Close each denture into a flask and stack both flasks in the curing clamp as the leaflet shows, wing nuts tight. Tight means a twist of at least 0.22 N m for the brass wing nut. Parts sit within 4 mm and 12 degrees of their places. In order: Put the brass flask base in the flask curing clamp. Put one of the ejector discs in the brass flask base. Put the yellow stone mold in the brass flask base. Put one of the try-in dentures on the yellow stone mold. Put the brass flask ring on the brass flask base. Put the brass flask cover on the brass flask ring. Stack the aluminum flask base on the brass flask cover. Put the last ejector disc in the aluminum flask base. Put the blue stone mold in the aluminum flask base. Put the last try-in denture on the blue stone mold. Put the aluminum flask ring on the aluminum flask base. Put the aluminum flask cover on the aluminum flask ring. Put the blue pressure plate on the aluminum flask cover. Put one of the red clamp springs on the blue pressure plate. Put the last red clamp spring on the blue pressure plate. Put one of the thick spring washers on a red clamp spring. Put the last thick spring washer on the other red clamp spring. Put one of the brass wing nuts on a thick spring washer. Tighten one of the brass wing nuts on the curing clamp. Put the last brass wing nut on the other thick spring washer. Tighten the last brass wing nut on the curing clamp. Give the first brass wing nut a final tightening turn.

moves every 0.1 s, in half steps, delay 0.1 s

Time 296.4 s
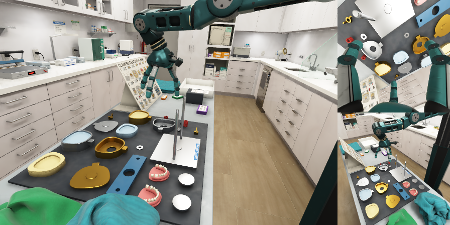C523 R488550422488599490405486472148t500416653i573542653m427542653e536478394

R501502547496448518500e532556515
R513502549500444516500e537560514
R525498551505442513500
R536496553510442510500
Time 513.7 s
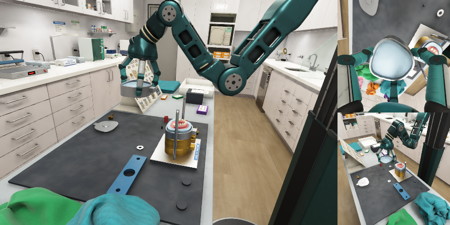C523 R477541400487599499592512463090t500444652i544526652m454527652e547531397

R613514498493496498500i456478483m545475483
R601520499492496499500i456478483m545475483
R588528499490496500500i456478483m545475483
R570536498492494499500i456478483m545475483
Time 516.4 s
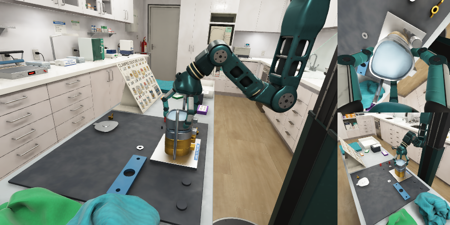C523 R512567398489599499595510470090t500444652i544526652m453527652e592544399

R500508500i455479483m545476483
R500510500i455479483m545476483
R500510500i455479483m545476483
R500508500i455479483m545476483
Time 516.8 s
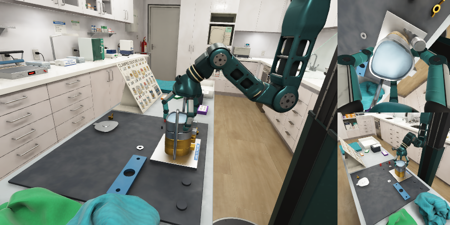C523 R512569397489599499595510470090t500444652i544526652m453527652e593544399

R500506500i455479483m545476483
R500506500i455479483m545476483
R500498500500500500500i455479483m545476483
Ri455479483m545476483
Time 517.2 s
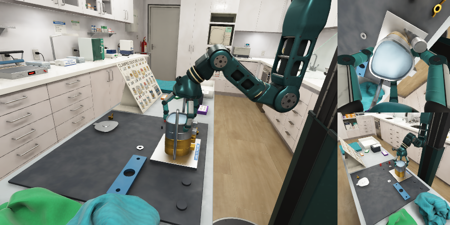C523 R512569397488599499595511470090t500444652i544526652m453527652e594544400

Ri455479483m545476483
R500500500i455479483m545476483
Ri455479483m545476483
Ri455479483m545476483
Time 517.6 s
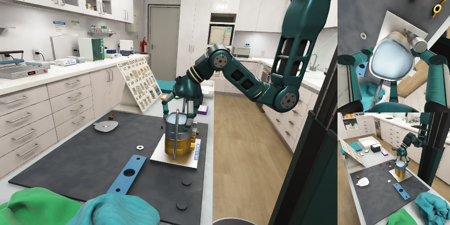C523 R512569397488599499595511470090t500444652i544526652m453527652e594544400

Rt500531494i459480486m542478486
Rt500514499i480491497m520489497
Rt500499500i500500501m500500501
Rt500499500i501500500m499500500
Rt500499500i501501500m499501500
Rt500499500i501501500m499501500
Rt500497500i503502500m497501500
Rt500495500i507504500m495503500
Rt500497501m496502500
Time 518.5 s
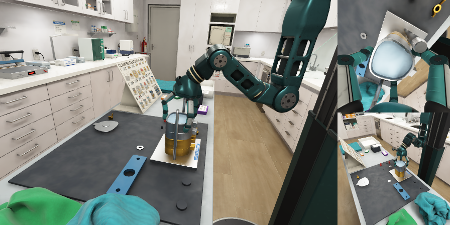C523 R512569397488599499595511470097t500441652i547527653m450529653e594544400

Rt500500501i504502500
Rt500501500
hold
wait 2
R503486500502500496500
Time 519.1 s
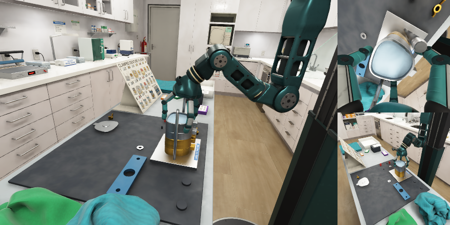C523 R512569397488599499595511470106t500439652i553531653m447531653e594544400

R501466502502502493500
R498442504504504492500
R495428509504508489500
R487424515503510490500
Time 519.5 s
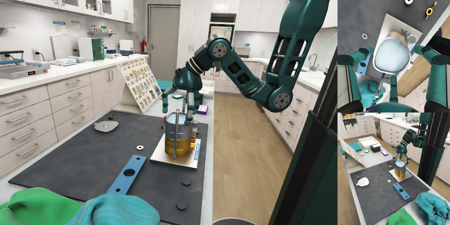C523 R512561398493600501595507468106t500438652i553531653m447531653e588544399

R476430519501514492500t500497500i503502500m497501500
R465442520501516494500t500495500i505503500m496503500
R454454523499516496500
R441468526499514498500
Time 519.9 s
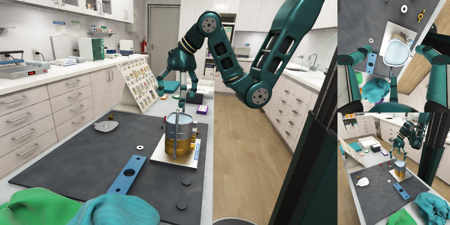C523 R507547402498600502591503459113t500435652i556532653m444532653e569541397

R428480531498514501500
R413494535497512502500
R402502541496512501500
R397510543497510500500
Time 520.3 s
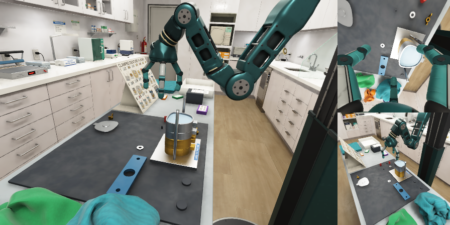C523 R491544409498600500587502450116t500434652i558533653m443533653e555535399

R395514541500508500500
R394518540500508500500
R397518540499508498500
R397520540500506497500
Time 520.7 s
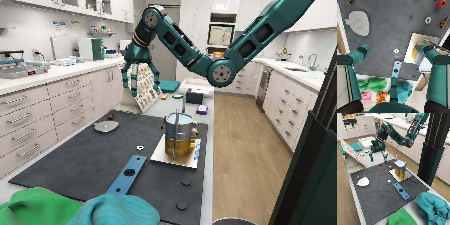C523 R469547417501600499583499444116t500434652i558533653m443533653e541526403

R397520540502506496500
R404520537
R415518534503504500500
R431516529
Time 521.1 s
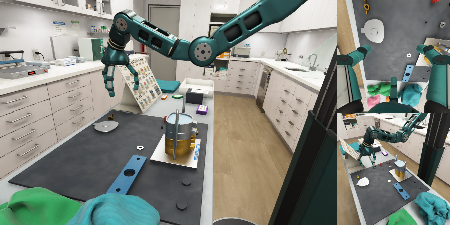C523 R449551426505600499581496441116t500434652i558533653m443533653e526511407

R446510522500502503500
R464506513
R479504506
R491504502
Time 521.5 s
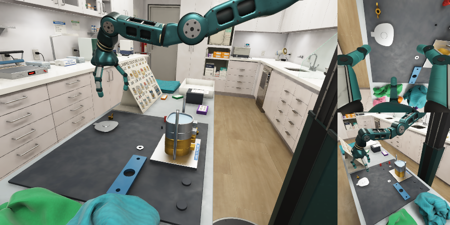C523 R439553430505600499580496440116t500434652i558533653m443533653e516495410

hold
hold
hold
R500504500
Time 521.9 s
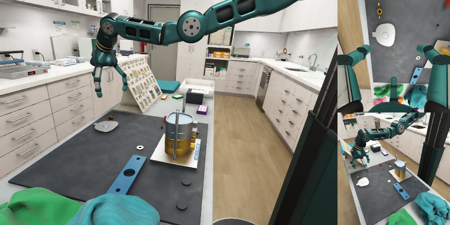C523 R438553430504600499580496440116t500434652i558533653m443533653e515494410

R500512500e502514499
R500524500e502530499
R500538500e502544499
R498548501e500548500
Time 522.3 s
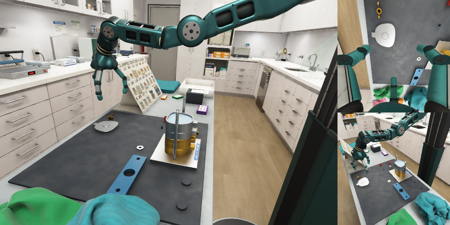C523 R438557430504600499580497440116t500434652i558533653m443533653e516497410

R498558501e500548500
R500558500e500548500
R500554500e502548499
R500546500e502548499
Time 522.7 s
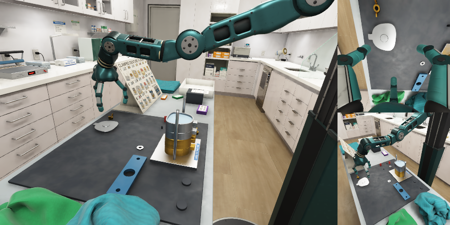C523 R438569430504600499580496440116t500434652i558533653m443533653e515507410

R500544500e502548499
R500546500e502548499
R500548500e502548499
R500548500e502548499
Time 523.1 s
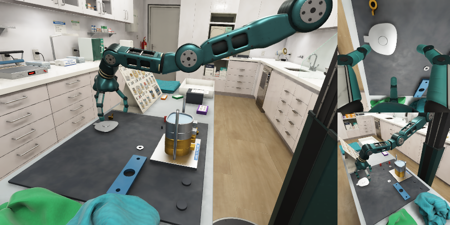C523 R438579430504600499580496440116t500434652i558533653m443533653e516517410

R500546500e502548499
R500538500e502548499
R500526500e502540499
hold
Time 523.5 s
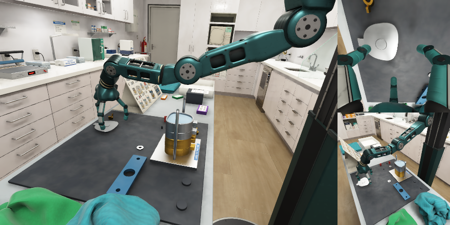C523 R438587430504600499580497440116t500434652i558533653m443533653e516527410

hold
hold
hold
hold
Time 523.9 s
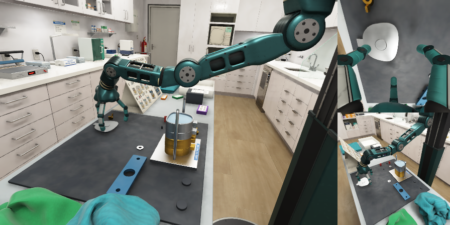C523 R438588430504600499580497440116t500434652i558533653m443533653e516529410

R500512497500504500500
R501524494501506502500
R499530493501506502500
R501532494500506500500
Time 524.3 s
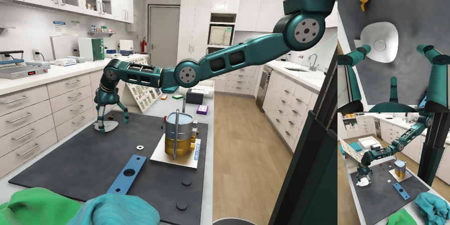C523 R438591429503600500578497438116t500434652i558533653m443533653e516530410

R500528497500504500500
R500524500
R502518499
R503518498
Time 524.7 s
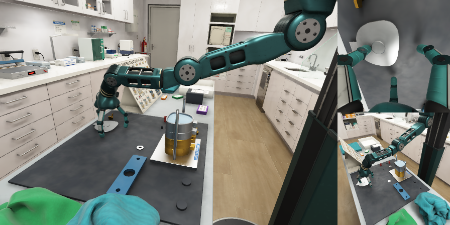C523 R438595429502600500577499436115t500435652i558533653m443533653e515528409

R509516498497500492500
R515512496496500488500
R523510497495498484500t500499501
R530508497494500479500
